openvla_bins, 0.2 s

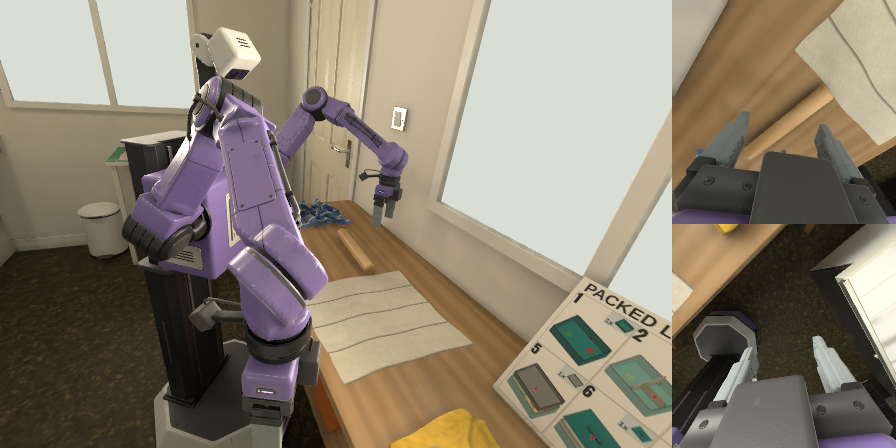R -72 236 374, -9 90 42, -7 42 -91, 72. L 160 -19 1027, -8 90 43, -56 31 -77, 86. Base. Camera 1357, 9 -90 -43

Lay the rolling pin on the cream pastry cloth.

145 123 161 131 114 122 179 113 139 142 126 153 139 233 128 128 128
